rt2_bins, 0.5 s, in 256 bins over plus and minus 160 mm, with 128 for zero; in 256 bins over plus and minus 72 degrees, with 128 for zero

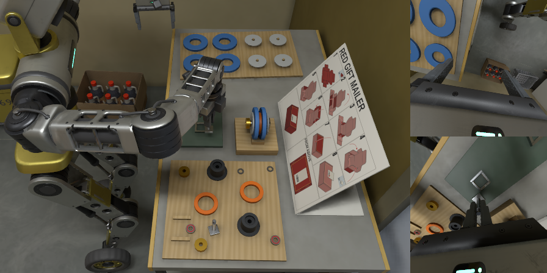R 461 -77 90, 0 0 -100, 60 80 0, 9. L 323 351 142, 0 0 -100, -100 5 0, 110. Base. Camera 364 -737 909, 8 59 -80, 99 -12 0

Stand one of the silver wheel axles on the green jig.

0 133 137 128 129 128 128 240 128 128 128 128 128 128 0 128 128 128
